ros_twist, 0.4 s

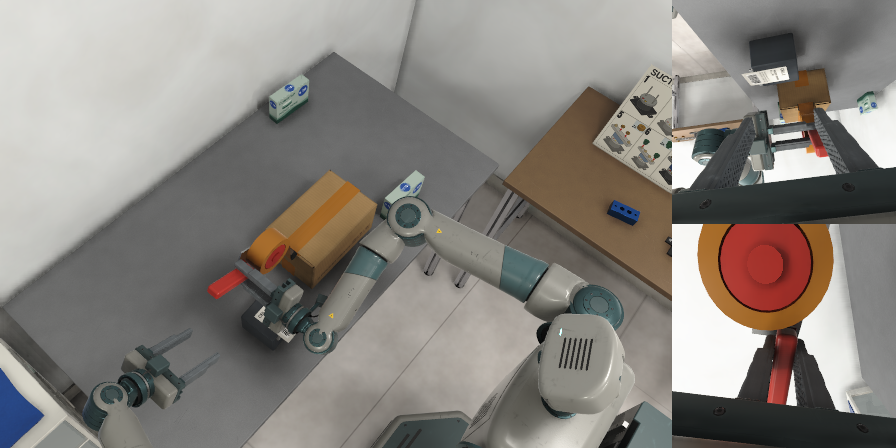R 757 108 243, 100 0 0, 0 41 -91, 22. L 686 302 248, 0 -85 -53, 100 0 0, 74. Base. Camera 244 536 1574, 27 -44 -86, -77 -64 8

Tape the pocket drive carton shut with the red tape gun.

right_twist: {linear: {x: -0.001, y: -0.007, z: -0.060}, angular: {x: -0.07, y: -0.01, z: 0.01}}
right_gripper: {position: 0.000}
left_twist: {linear: {x: -0.001, y: 0.000, z: 0.001}, angular: {x: 0.00, y: 0.00, z: 0.00}}
left_gripper: {position: 0.074}
cmd_vel: {linear: {x: 0.000, y: 0.000}, angular: {z: 0.000}}
